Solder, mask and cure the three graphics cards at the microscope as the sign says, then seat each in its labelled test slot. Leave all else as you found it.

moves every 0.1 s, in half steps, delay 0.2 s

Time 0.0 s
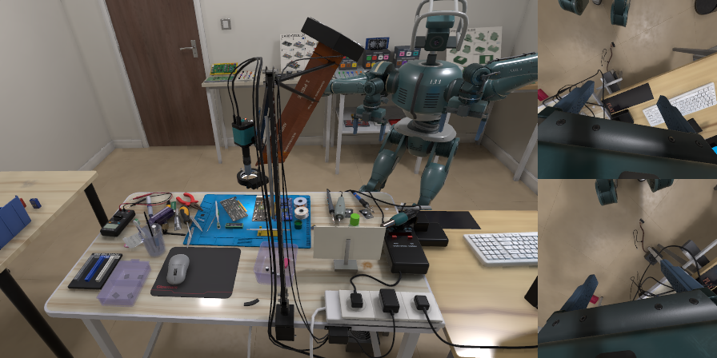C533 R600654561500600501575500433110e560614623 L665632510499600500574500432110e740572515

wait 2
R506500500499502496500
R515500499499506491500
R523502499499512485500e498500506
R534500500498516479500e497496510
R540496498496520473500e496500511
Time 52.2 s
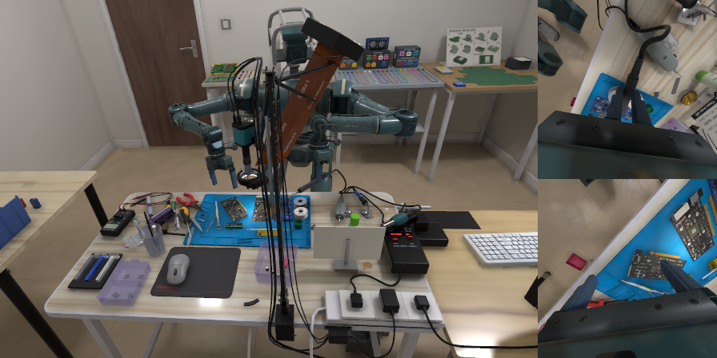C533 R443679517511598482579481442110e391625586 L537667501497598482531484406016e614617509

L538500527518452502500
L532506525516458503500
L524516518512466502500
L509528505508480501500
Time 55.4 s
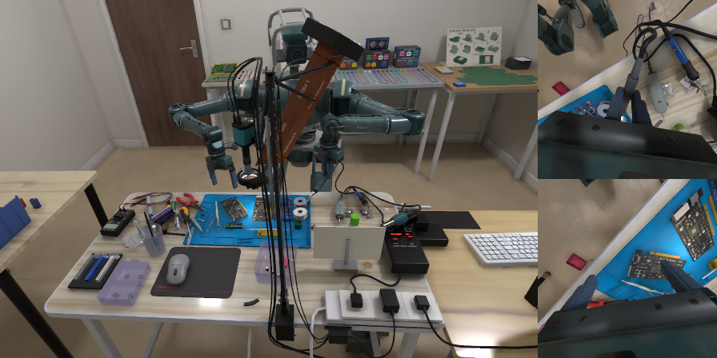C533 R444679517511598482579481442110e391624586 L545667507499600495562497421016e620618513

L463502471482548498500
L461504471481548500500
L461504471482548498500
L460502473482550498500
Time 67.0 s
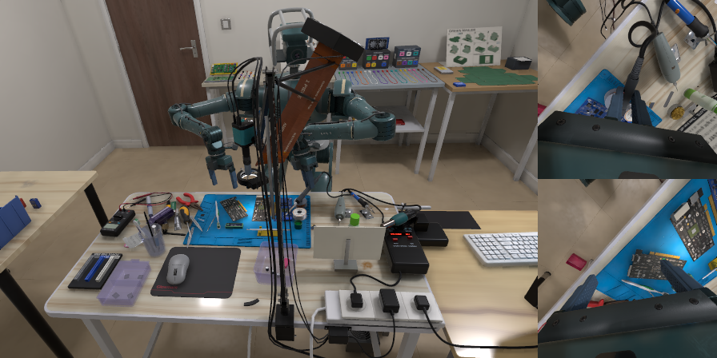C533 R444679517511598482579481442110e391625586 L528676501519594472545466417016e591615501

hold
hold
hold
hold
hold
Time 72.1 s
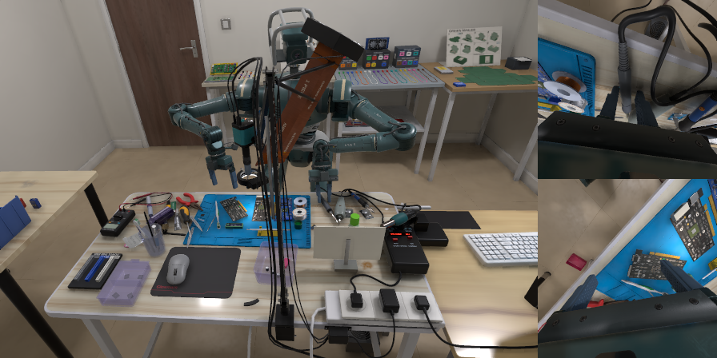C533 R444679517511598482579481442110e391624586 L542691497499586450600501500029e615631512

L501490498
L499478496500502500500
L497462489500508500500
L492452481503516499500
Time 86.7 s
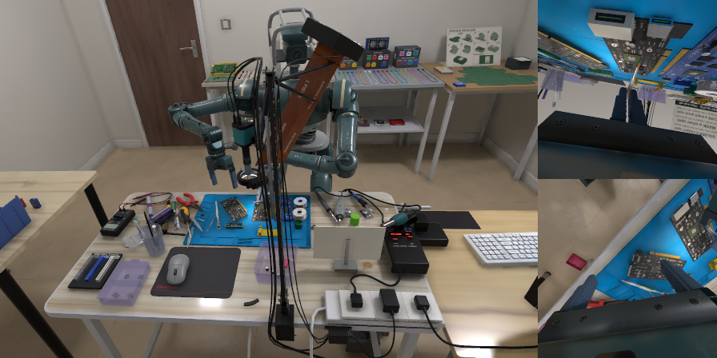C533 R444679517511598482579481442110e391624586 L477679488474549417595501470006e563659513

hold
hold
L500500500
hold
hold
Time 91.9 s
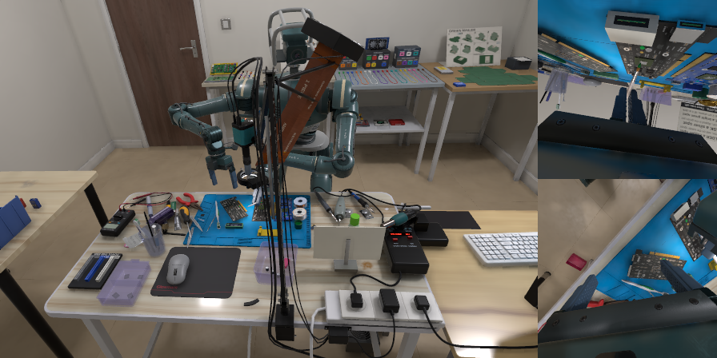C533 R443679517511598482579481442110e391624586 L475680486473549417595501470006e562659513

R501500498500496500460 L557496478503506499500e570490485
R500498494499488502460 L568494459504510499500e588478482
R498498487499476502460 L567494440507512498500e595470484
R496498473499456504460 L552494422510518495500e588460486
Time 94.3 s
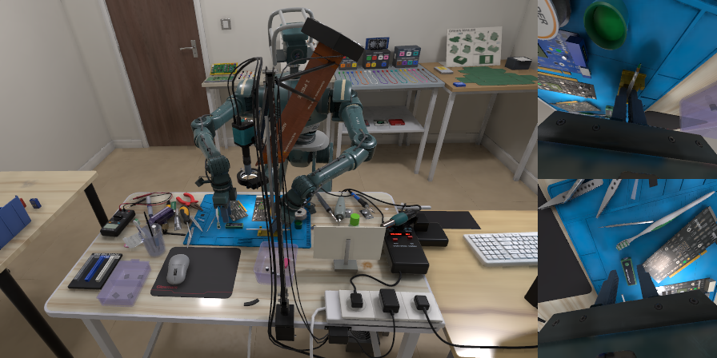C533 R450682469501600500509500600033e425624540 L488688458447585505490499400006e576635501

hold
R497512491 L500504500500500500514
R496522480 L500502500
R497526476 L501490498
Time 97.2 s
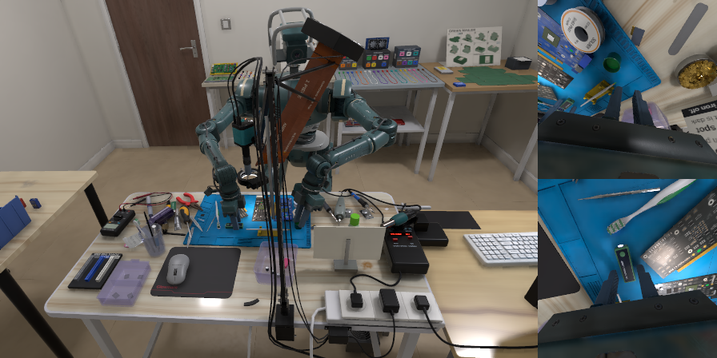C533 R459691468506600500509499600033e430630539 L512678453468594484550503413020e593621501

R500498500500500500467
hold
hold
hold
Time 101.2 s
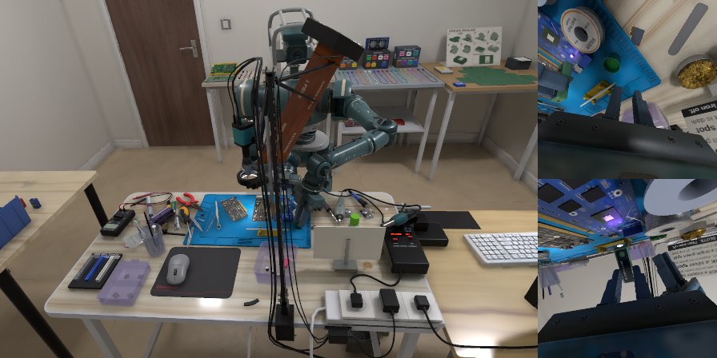C533 R501675474476535409597499474021e468688574 L512678453468594484550503413020e593621501

hold
hold
R500504500
R502508501499500502500
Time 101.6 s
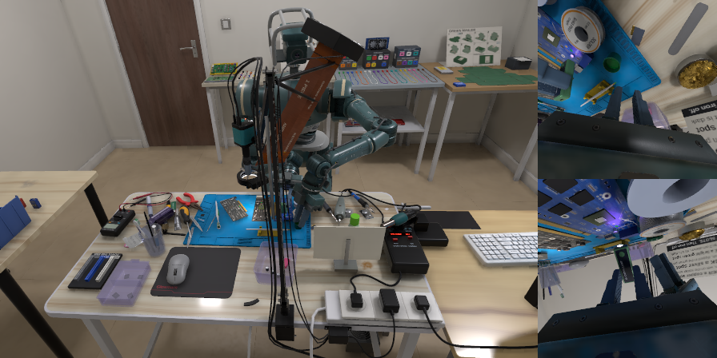C533 R502675474476535409597499474021e468688574 L512678453468594484550503413020e593621501

R504508501
R504508501497500501500
hold
hold
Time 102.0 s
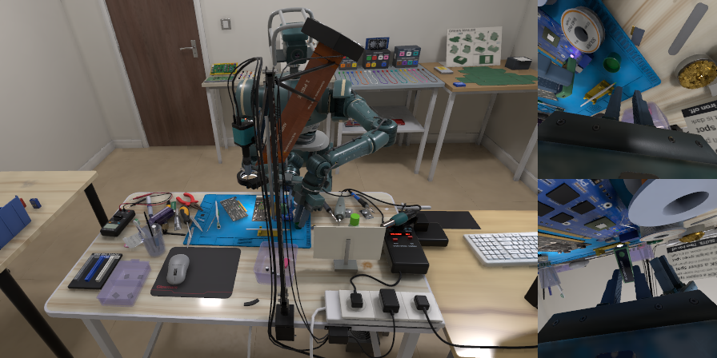C533 R502676474476534409597500474021e468688574 L512678453468594484550503413020e593621501

hold
R500500500
hold
hold
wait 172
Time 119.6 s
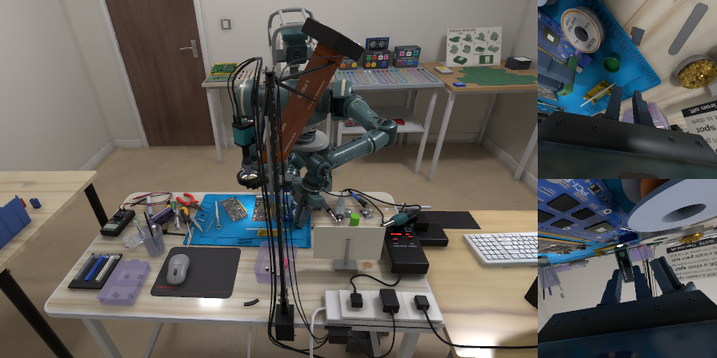C533 R503677474476533409597500474021e468688574 L512678453468594484550503413020e593621501

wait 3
R497496501
R492492506500498500500
R478490516500496500500
R466492529502492501500
R455496542502490501500
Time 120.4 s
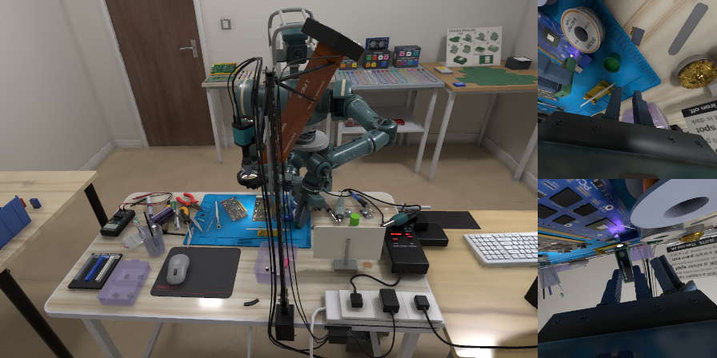C533 R501676475477533409597500475021e466689576 L512678453468594484550503413020e593621501

R446500550500488500500e428510548
R443502555500488500500e420506554
R443502555502488501500e423500557
R453504548502490501500e434496555
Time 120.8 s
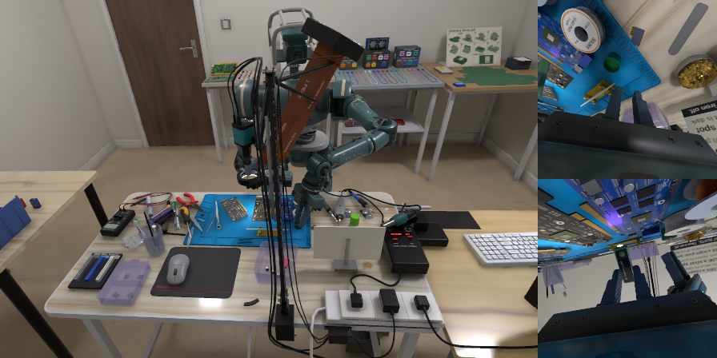C533 R490675485484534407599500483021e451691586 L512678453468593484550503413020e593621501

R464506541500492500500e445492548
R477508526500496500500
R488508513500498500500
R496506505
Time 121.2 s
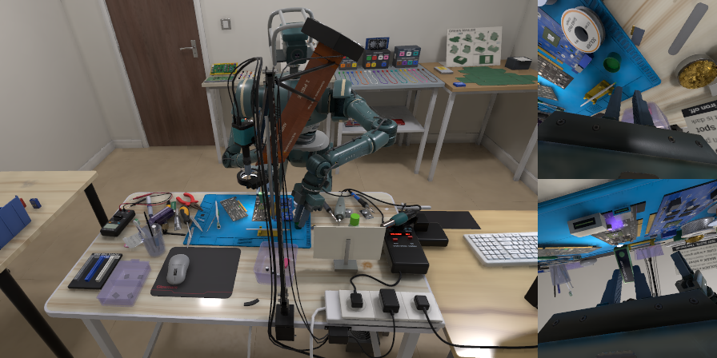C533 R481676495491535407600500491021e439690596 L512678453468593484550503413020e593621501

hold
R500500500
hold
hold
hold
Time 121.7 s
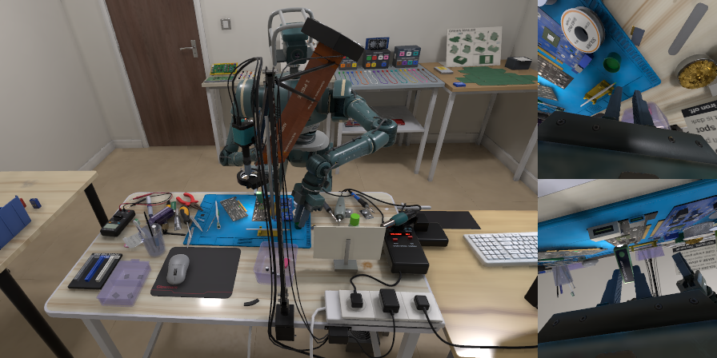C533 R480677496492535407600500491021e438690598 L512678453468594484550503413020e593621501

hold
hold
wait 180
R497496497500498500500
R491492495498494499500
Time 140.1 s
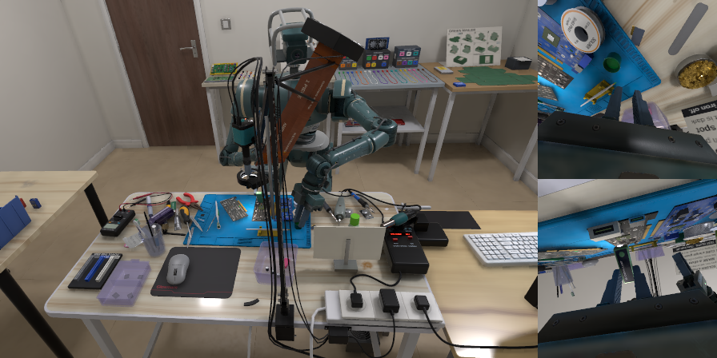C533 R480677496492535407600500491021e438690598 L512678453468594484550503413020e593621501

R478490491496488501500
R462488486493480502500
R447490481493474502500
R438494478497472501500
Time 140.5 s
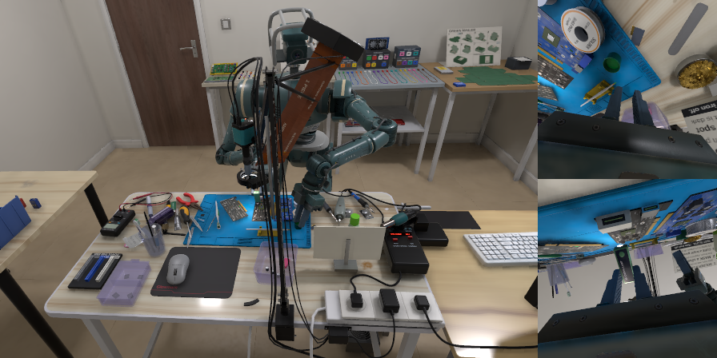C533 R475675494500532405600501500021e428685599 L512678453468593484550503413020e593621501

R441498481504478499500
R452502487509486499500
R469504492509494499500
R484506497506498500500
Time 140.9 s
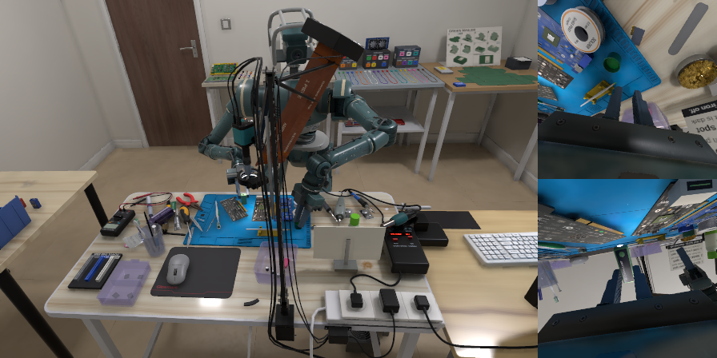C533 R463675490516534407599500517021e410672600 L512678453468594484550503413020e593621501

R496504501504500501500
hold
hold
hold
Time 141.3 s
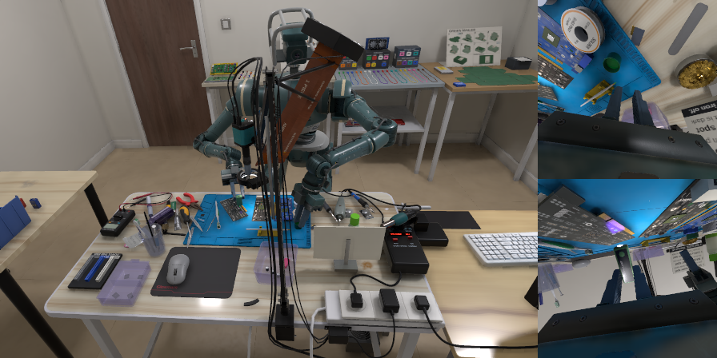C533 R461676490516537409598500517021e408670600 L512678453468594484550503413020e593621501

hold
R500502500
R503504499
R503504499500502500500
R503502499
R503500499
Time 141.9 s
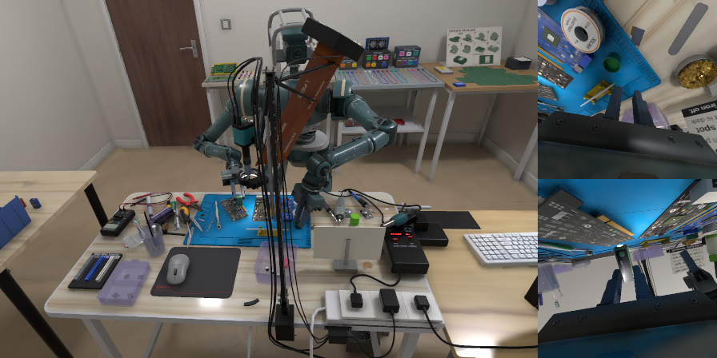C533 R461676490516537408599500517021e409670600 L512678453468594484550503413020e593621501

hold
hold
hold
hold
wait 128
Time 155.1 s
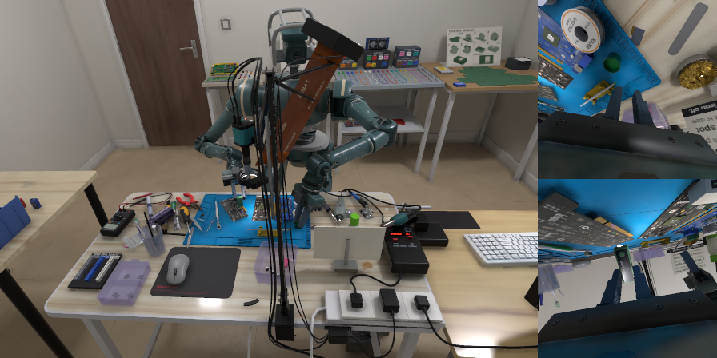C533 R461676489515537408599500517021e409671600 L512678453468594484550503413020e593621501

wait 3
R499496497500498500500
R495490494503494503500
R491488489511482512500
R485488482517470518500
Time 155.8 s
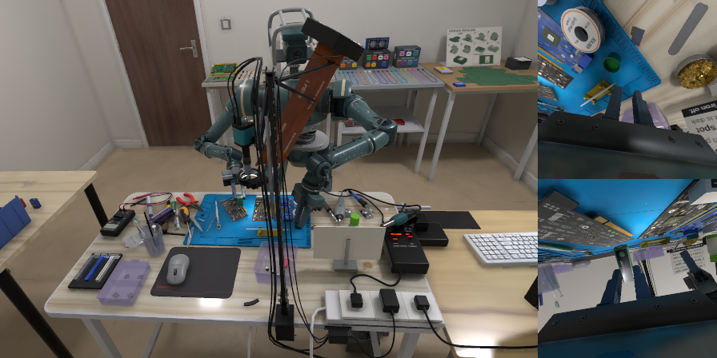C533 R461676489516537409598500518021e408669599 L512678453468594484550503413020e593621501

R476492478524462522500
R469496473529456528500
R465496472530452531500
R466496475532452531500
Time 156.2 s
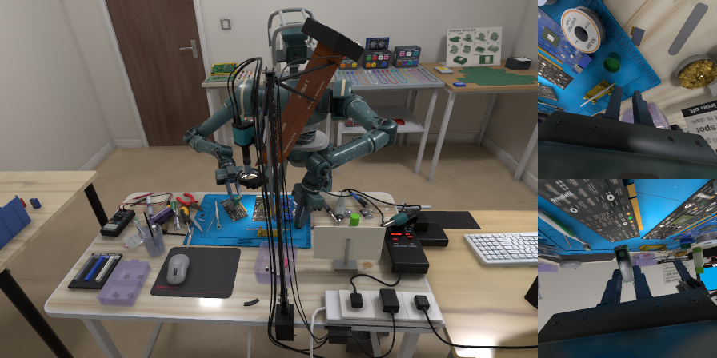C533 R457674485530554421590511542021e397650589 L512678453468594484550503413020e593621501

R472498474532450531500
R481504475532450531500
R498516474531452533500
R515528471532454538500
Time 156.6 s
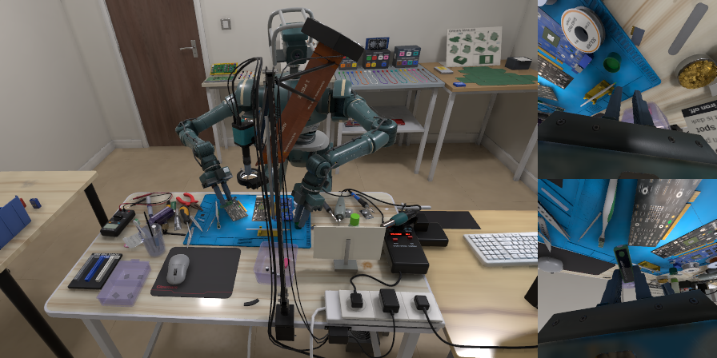C533 R450674479539578450565516575021e400640572 L512678453468594484550502413020e593621501

R529538469531456541500
R535542469528458543500
R532542472524462537500
R526538477519470531500
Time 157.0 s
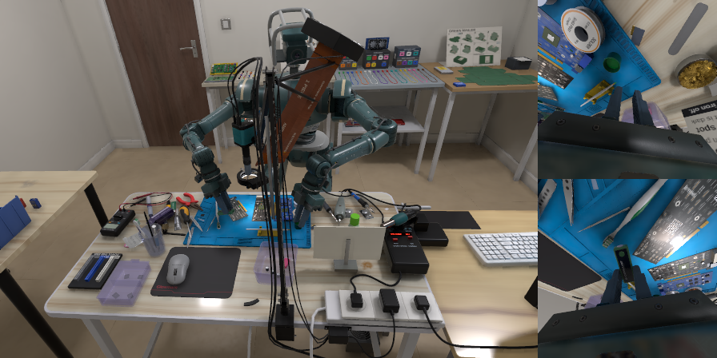C533 R454680472525595483530509595021e416635549 L512678453468594484550503413020e593621501

R515534486512482521500
R508528494505490510500
R503520499
R501514498
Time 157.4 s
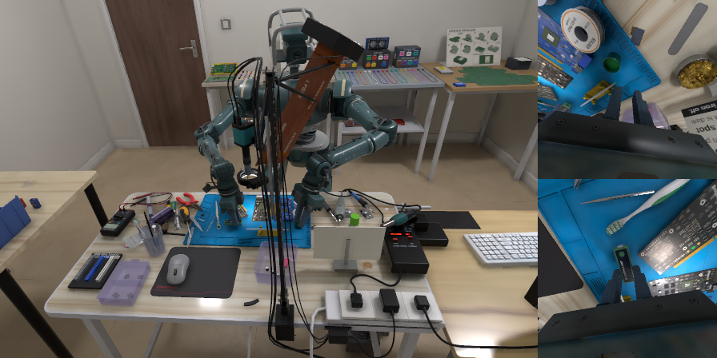C533 R459688468507600499510500600021e430634540 L512678453468594484550503413020e593621501

hold
hold
R500502500500500500500
hold
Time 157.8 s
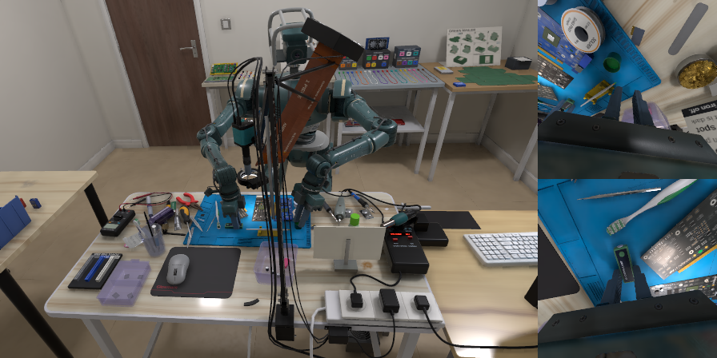C533 R459690468506600500509500600021e430635539 L512678453468594484550503413020e593621501

R500502500500500500512
hold
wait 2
R500494500
R498482499
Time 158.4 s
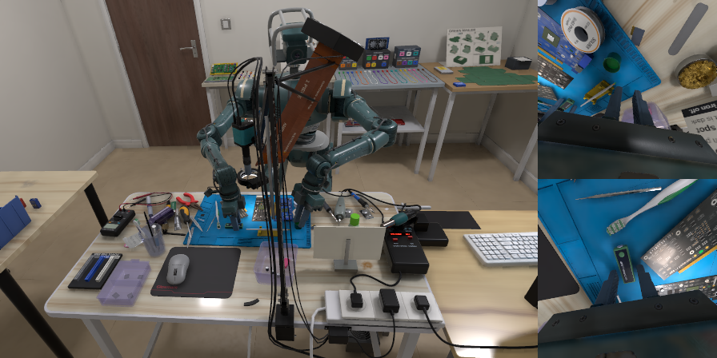C533 R459691468506600500509500600033e430635539 L512678453468594484550503413020e593621501

R487468500501500503500
R470462503500500506500
R461464504500500506500
R463472505501500504500
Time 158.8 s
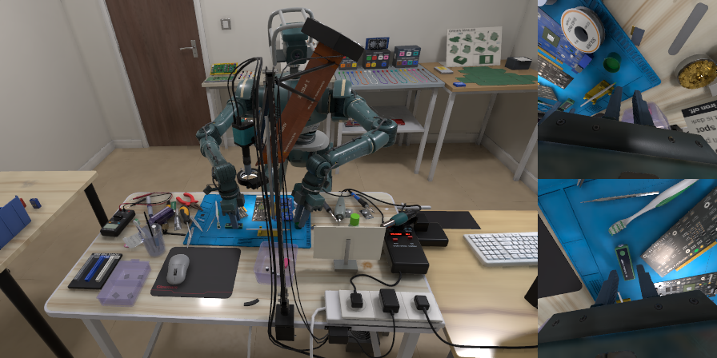C533 R457686468505600500509500600033e429632540 L512678453468594484550503413020e593621501

R474482502501500504500
hold
hold
R500500500
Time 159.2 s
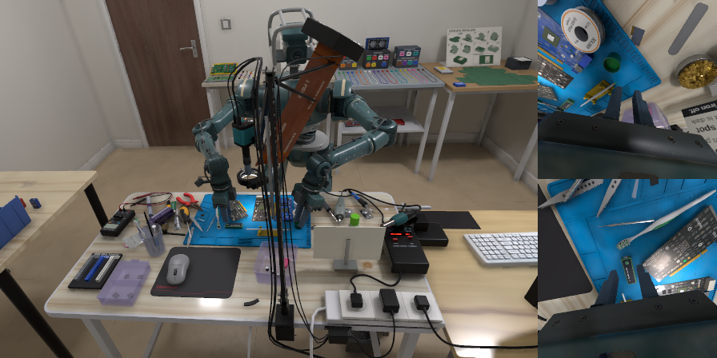C533 R450681469501600500509500600033e426629541 L512678453468594484550503413020e593621501

hold
R499506496
R499518485
R498528479
R497530478
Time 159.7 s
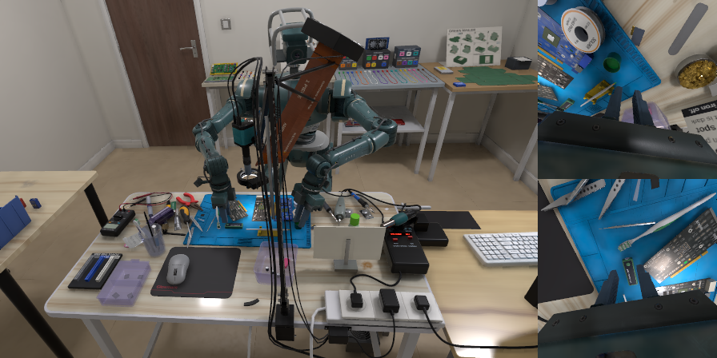C533 R449682467501600500509500600033e428630540 L512678453468594484550503413020e593621501

R497530482
R499532491
R501526496
R498512499500500500500
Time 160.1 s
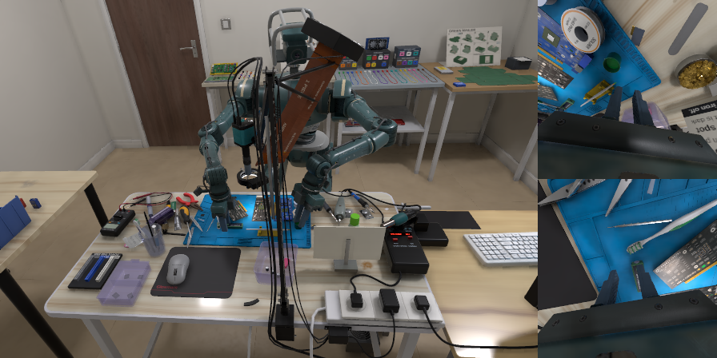C533 R449689464501600500509500600033e433632537 L512678453468594484550503413020e593621501

R498506499
R498492499
R498482499
R500486500
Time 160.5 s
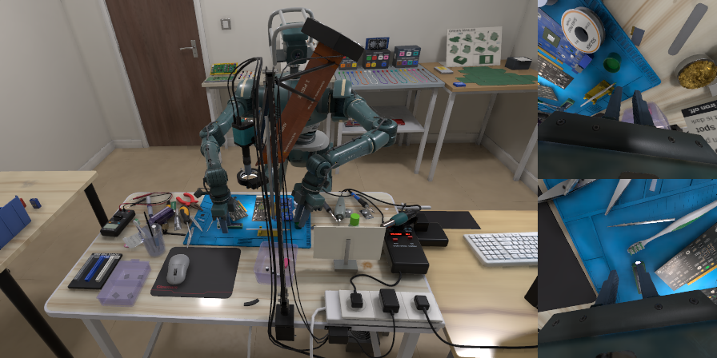C533 R449688464501600501509499600033e434632537 L512678453468594484550503413020e593621501

hold
hold
hold
R509498505501500498500
R522498509499500496500
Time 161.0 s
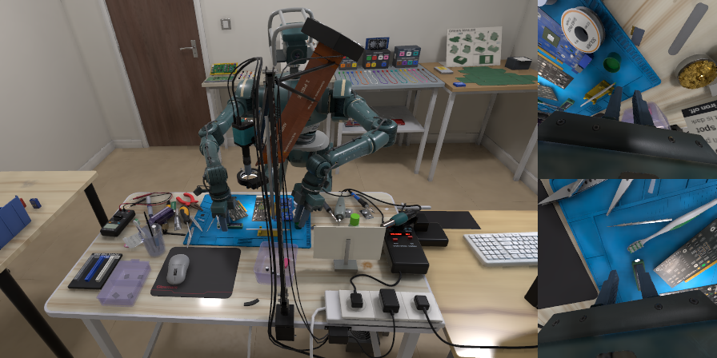C533 R449687464501600500509500600033e433631537 L512678453468594484550503413020e593621501

R533498515500500494500e487504508
R541500517500500494500e487502508
R533510515499498496500
R520518509
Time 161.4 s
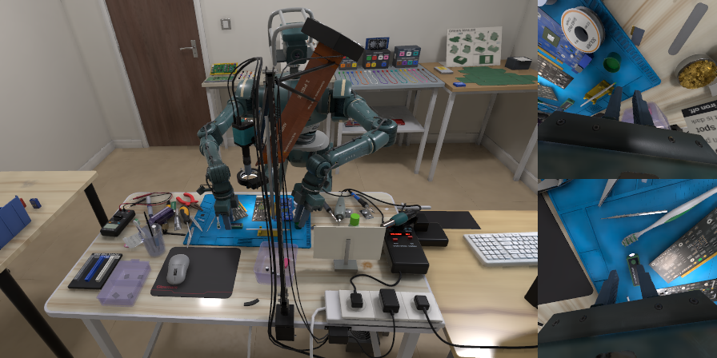C533 R455686466505600500509499600033e431632539 L512678453468594484550503413020e593621501

R509520505501500498500
R504516501
hold
hold
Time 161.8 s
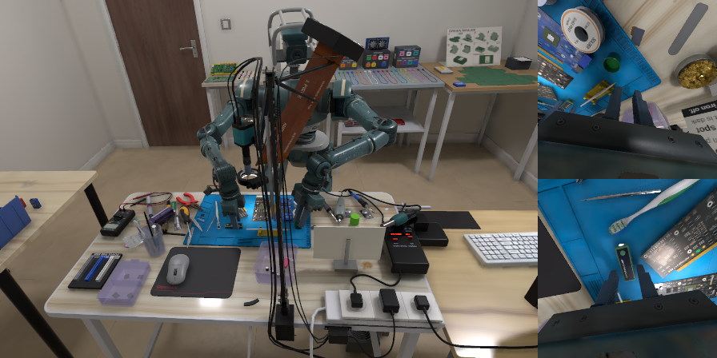C533 R459690468506600500508499600033e431634539 L512678453468594484550503413020e593621501

R500500500
R500500500500500500467
hold
hold
hold
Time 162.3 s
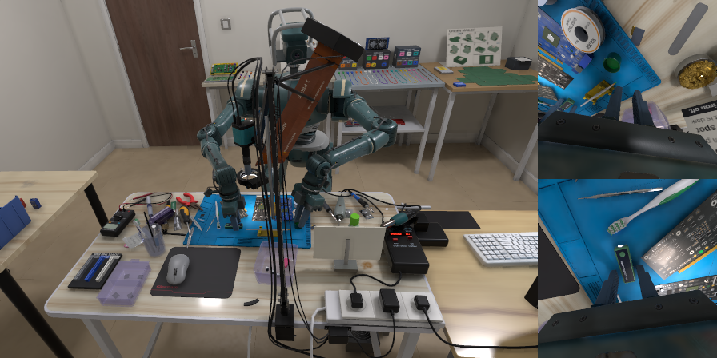C533 R459691468506600500508499600023e431634539 L512678453468594484550503413020e593621501

hold
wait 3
R498494499
R497486501499502497500
R492474504492510493500
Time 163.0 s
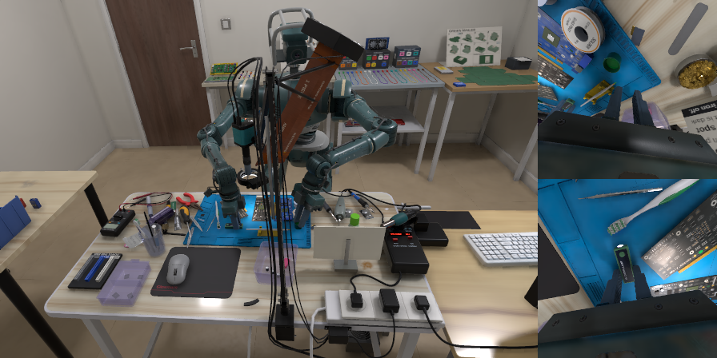C533 R458690468506600500508499600021e431634539 L512678453468594484550503413020e593621501

R486464506485518487500
R475460511478528476500
R470460516472536468500
R465462516467540466500
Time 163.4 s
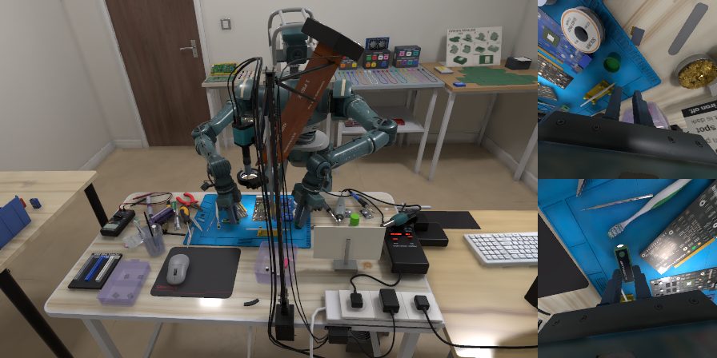C533 R455683469516598488522508597021e420635546 L512678453468593484550503413020e593621501

R467462517465542466500
R481468521465544464500
R496478526468544462500
R513490531470544463500e461522588
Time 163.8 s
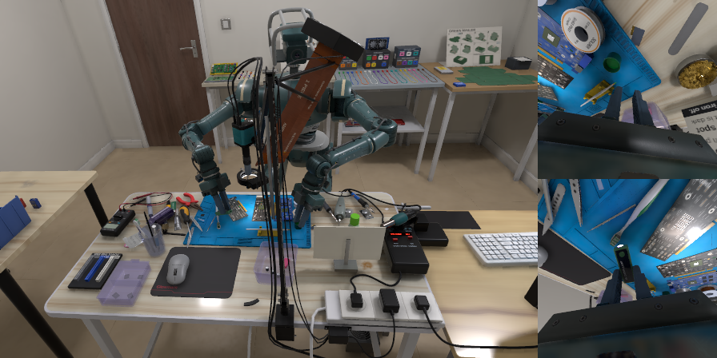C533 R449675473531584456556521580021e403641567 L512678453468593484550503413020e593621501

R526498536469546465500
R532500538470546463500
R534500538472546462500
R532502538474544464500
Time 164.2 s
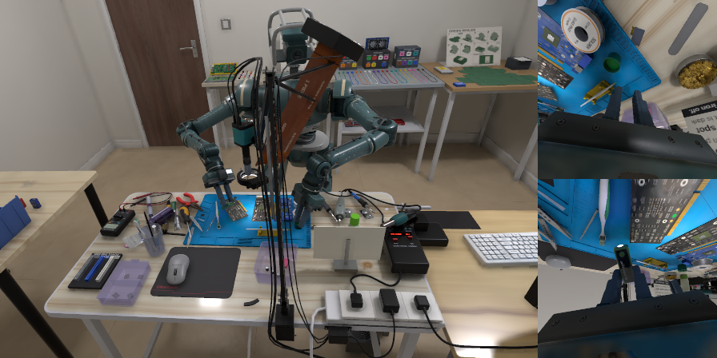C533 R454674481531561427585517550021e397647585 L512678453468593484550503413020e593621501

R527500534474540469500
R517498524480530477500
R508500515488520486500
R502502507494510494500
